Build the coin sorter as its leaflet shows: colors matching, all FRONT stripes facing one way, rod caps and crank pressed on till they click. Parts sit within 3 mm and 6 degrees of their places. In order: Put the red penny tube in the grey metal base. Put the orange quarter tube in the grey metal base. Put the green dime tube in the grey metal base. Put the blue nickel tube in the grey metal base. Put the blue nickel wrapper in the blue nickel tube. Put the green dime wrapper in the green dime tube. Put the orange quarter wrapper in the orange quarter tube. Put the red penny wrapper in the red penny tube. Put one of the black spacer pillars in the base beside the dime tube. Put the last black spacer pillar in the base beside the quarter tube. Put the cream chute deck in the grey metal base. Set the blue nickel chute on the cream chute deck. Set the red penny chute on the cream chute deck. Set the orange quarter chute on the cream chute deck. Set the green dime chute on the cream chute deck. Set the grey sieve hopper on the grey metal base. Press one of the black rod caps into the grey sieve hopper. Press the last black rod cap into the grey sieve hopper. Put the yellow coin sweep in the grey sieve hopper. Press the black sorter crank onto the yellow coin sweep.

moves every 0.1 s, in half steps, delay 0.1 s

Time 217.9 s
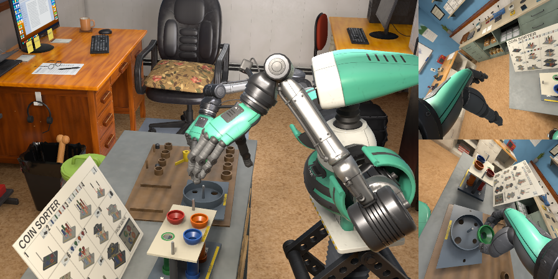C526 R495697613500600500452501412043t515517624i524574626m507574625r490542556l478542551e568657685 L507620467500600500593500537096t515512623i521394624m504394625r487393622l472396602e580631440

R475468391500506500500e409472468
R474468389498506501500e410466460
R476472388498506501500
R474472389498506501500
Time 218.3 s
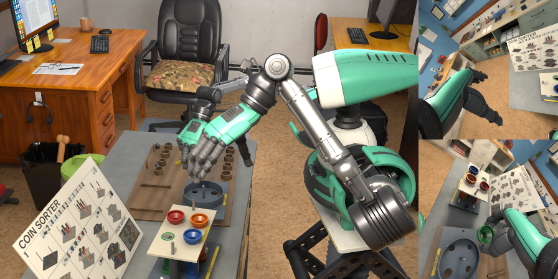C526 R490691589501600500449501414043t515517624i524574626m507574625r490542556l478542551e549651677 L507621467500600500593500537096t515512623i521394624m504394625r487393622l472396602e580631440

R475474391498506501500
R475474391500506503500e425468427
R476476388500508503500e430464418
R476476388498508501500e436468413
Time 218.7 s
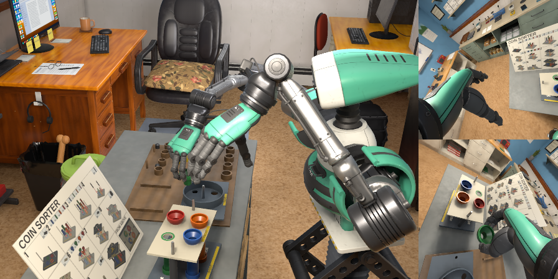C526 R486687569501600500446501416043t515517624i524574626m507574625r490542556l478542551e536646665 L507620467500600500593500537096t515512623i521394624m504394625r487393622l472396602e580631440

R474478389498506501500e444470406
R474478389498506501500
R474480389498506501500
R474484389498506501500
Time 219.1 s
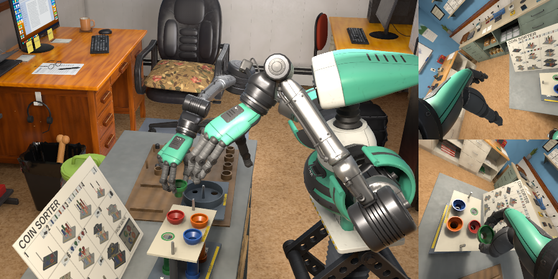C526 R481682546501600500442501419043t515517624i524574626m507574625r490542556l478542551e524639646 L507621467500600500593500537096t515512623i521394624m504394625r487393622l472396602e580631440

R474496389498506501500e474488392
R478522410498506501500
R485552447500506503500
R492564481
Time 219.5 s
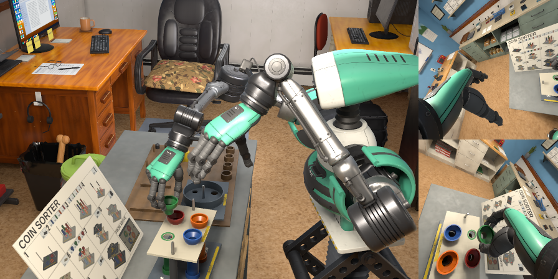C526 R476683522501600500438500421043t515517624i524574626m507574625r490542556l478542551e517639622 L507621466500600500593500537096t515512623i521394624m504394625r487393622l472396602e580631440

R496550498498504501500
R498528501
R500512503
R500504500
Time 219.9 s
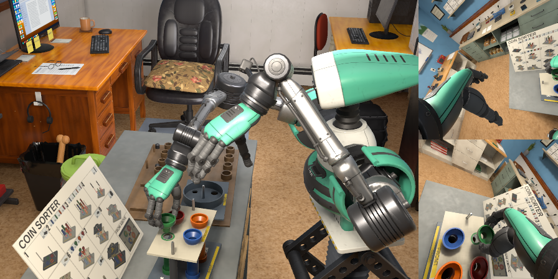C526 R475692520500600500436500423043t515517624i524574626m507574625r490542556l478542551e516641621 L507620467500600500593500537096t515512623i521394624m504394625r487393622l472396602e580631440

R500502500
hold
hold
hold
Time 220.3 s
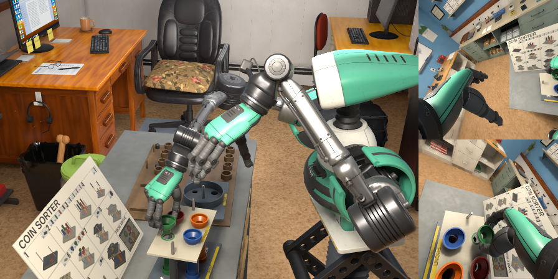C526 R475693520500600499436500423043t515517624i524574626m507574625r490542556l478542551e516642622 L507620467500600500593500537096t515512623i521394624m504394625r487393622l472396602e580631440

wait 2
R501502502
R503506503502500499500
R504508502
R504510502
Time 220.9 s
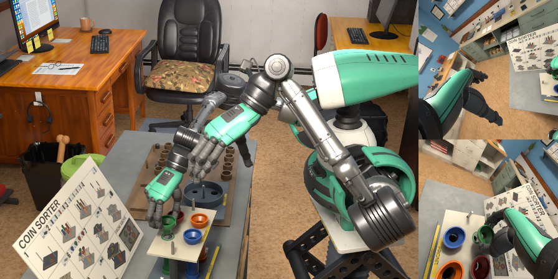C526 R476694521501600500436500423043t515517624i524574626m507574625r490542556l478542551e516642622 L507620467500600500593500537096t515512623i521394624m504394625r487393622l472396602e580631440

R503510500
R501510502
R500510500
R500510500
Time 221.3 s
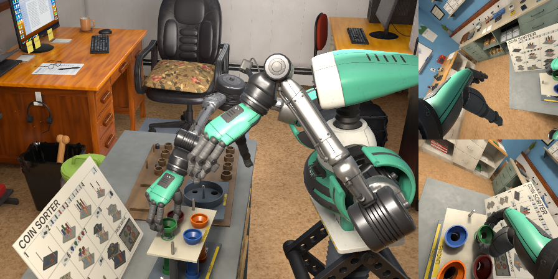C526 R476696521501600500436500423043t515517624i524574626m507574625r490542556l478542551e516643622 L507620467500600500593500537096t515512623i521394624m504394625r487393622l472396602e580631440

R500510500
R501512502
R501512502e500500500
R500510500e501498502
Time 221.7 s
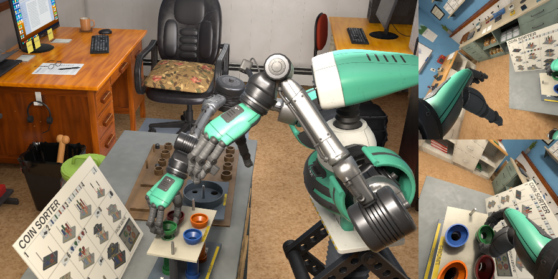C526 R476698521501600500436500423043t515517624i524574626m507574625r490542556l478542551e516644622 L507620467500600500593500537096t515512623i521394624m504394625r487393622l472396602e580631440

R500510500e499500496
R500512500
R500510500
R500506500
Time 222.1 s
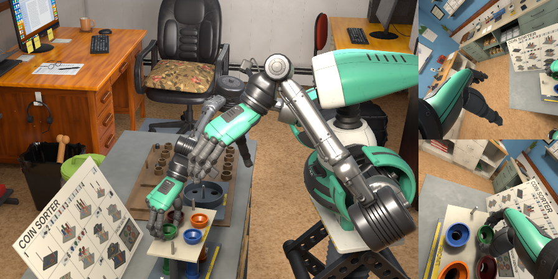C526 R476701521501600500436500423043t515517624i524574626m507574625r490542556l478542551e516644622 L507621467500600500593500537096t515512623i521394624m504394625r487393622l472396602e580631440

R503504500
hold
hold
hold
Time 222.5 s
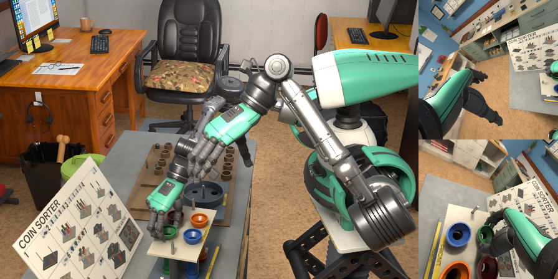C526 R476701521501600500436500423043t515517624i524574626m507575625r490542556l478542551e516644622 L507620467500600500593500537096t515512623i521394624m504394625r487393622l472396602e580631440

Rt500508499i500496499m499496499
Rt499500500i500499500m500499500
Rt500499500i500501500m500501500
Rt500499500i500502500m501502500
Rt500498500i500503500m500502500
Rt500497500i500503500m500503500
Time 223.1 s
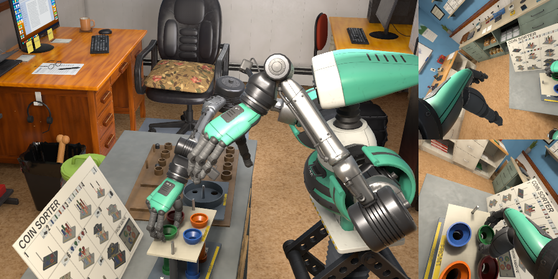C526 R476701521501600500436500423046t515515624i524575626m506576625r490542556l478542551e516644622 L507620467500600500593500537096t515512623i521394624m504394625r487393622l472396602e580631440

Rt500494500i500508500m500507500r500500503l500499503
Rt500496500r500499504
R500498500r500498508l501498506
Ri500501500l501499503
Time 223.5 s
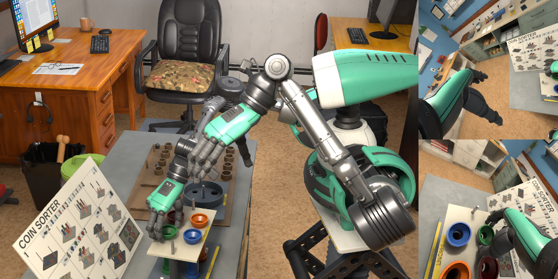C526 R476702521501600500436501423059t515510624i524583626m507583625r490541559l478540553e516645622 L507620467500600500593500537096t515512623i521394624m504394625r487393622l472396602e580631440

R500492500l500500502
R500482500r500500502l500500502
R502464509r500500502
R506446526500498500500
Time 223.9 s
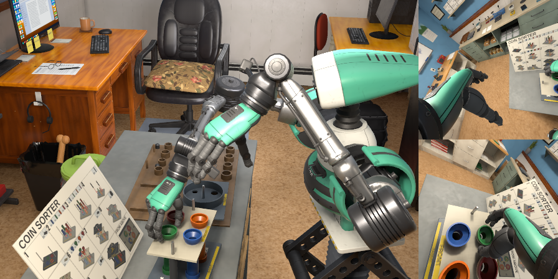C526 R476700521501600500436500423060t515509624i524584626m507584625r490540565l478540556e516644622 L507620467500600500593500537096t515512623i521394624m504394625r487393622l472396602e580631440

R513448554500496500500l500500502
R521472586e520488584
R527494605500496500500e532496603
R527506612e538506606
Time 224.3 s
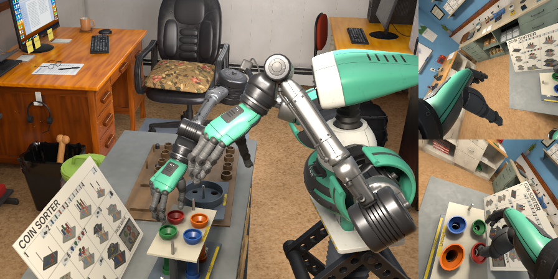C526 R479691534500600500438500422060t515509624i524584626m507584625r490540566l478539559e520641638 L507620467500600500593500537096t515512623i521394624m504394625r487393622l472396602e581631440

R526512611500496497500e544516601
R526514611500496497500e551520597
R528518609502496499500e559522594
R529522611502496499500e566526590
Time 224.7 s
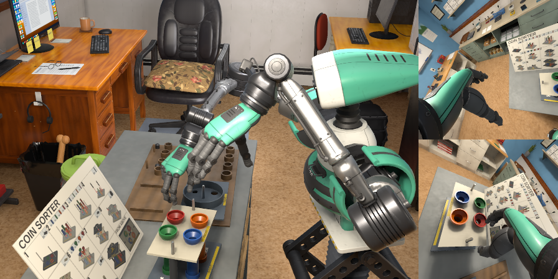C526 R485693557500600499440499420060t515509624i524584626m507584625r490540566l478539559e531644659 L507620467500600500593500537096t515512623i521394624m504394625r487393622l472396602e581631440

R529524611502496499500e573528583
R528526609502496499500e579532575
R526526608502496499500e584532568
R526530608502496499500e592534562
